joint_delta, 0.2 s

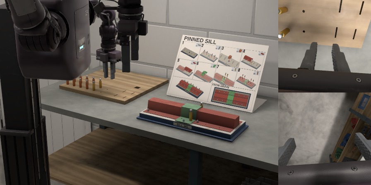R joints 1 137 27 126 -75 52 145, 349 -272 401, 0 0 -100, 0 100 0, 110. L joints 72 144 -103 130 -63 -4 -40, 93 497 109, 0 0 -100, 92 -40 0, 27. Torso joints 808. Base. Camera 593 -1474 746, -17 93 -33, 98 18 -1

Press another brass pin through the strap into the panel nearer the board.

R498501500498501500500500 L377529481473626556439500 B500500500
